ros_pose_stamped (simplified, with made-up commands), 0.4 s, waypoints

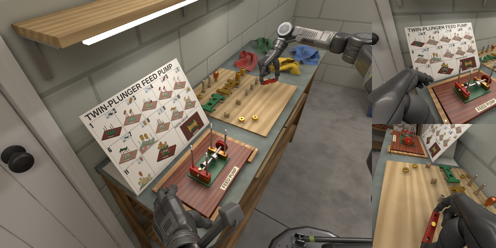R 338 -614 65, -18 24 -95, 81 58 0, 42, tips 14 8 125, 15 88 126, 7 44 68, -10 40 60, -21 40 54. L 519 137 153, -13 -60 -79, -89 43 -18, 96, tips 15 12 123, 21 -106 124, 4 -106 125, -13 -107 122, -28 -104 102. Base. Camera 426 362 610, 26 -71 -65, -96 -28 -8
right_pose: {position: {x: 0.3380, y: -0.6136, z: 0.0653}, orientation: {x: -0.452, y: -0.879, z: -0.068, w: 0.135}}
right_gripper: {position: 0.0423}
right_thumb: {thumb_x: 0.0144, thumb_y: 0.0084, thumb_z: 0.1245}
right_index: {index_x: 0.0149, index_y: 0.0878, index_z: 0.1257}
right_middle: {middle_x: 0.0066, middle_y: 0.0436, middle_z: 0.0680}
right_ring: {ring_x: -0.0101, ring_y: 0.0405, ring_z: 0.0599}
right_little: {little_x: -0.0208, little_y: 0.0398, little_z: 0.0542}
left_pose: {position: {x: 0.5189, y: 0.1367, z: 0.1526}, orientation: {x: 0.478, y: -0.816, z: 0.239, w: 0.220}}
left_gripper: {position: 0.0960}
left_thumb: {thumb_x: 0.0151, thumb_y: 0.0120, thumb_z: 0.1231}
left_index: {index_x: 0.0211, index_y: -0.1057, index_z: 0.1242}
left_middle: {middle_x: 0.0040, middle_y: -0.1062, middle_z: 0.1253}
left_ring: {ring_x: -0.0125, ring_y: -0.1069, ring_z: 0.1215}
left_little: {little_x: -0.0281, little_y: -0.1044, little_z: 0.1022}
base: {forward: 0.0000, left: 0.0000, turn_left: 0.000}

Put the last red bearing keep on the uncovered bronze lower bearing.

right_pose: {position: {x: 0.3658, y: -0.5309, z: 0.1052}, orientation: {x: -0.527, y: -0.836, z: -0.083, w: 0.129}}
right_gripper: {position: 0.0275}
right_thumb: {thumb_x: 0.0165, thumb_y: 0.0255, thumb_z: 0.1235}
right_index: {index_x: 0.0158, index_y: 0.0710, index_z: 0.1255}
right_middle: {middle_x: 0.0066, middle_y: 0.0437, middle_z: 0.0645}
right_ring: {ring_x: -0.0101, ring_y: 0.0415, ring_z: 0.0571}
right_little: {little_x: -0.0209, little_y: 0.0408, little_z: 0.0519}
left_pose: {position: {x: 0.5187, y: 0.1372, z: 0.1524}, orientation: {x: 0.478, y: -0.816, z: 0.240, w: 0.220}}
base: {forward: -0.0001, left: -0.0002, turn_left: 0.000}
